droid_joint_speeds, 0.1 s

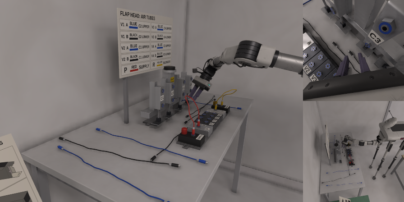R joints -16 104 109 79 103 84 -125, 885 -130 970, 38 38 -84, 84 -52 15, 29. Torso joints 687. Base. Camera 454 1015 1300, 51 -81 -28, -85 -53 1

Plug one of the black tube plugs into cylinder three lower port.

[0.26, -0.14, 0.18, -0.32, 0.04, 0.27, -0.47, 0.74, 0.000, 0.000, 0.000, 0.00]
